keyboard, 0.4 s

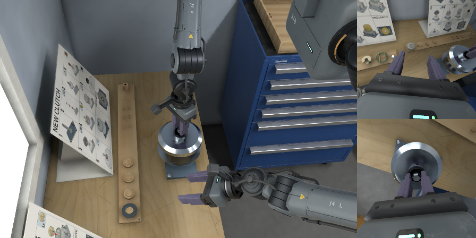R 34 915 767, 0 100 0, -62 0 78, 26. L 52 859 503, -78 57 26, 31 0 95, 60. Base. Camera 1073, 2 75 66, 100 -3 0

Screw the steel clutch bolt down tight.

R> q48
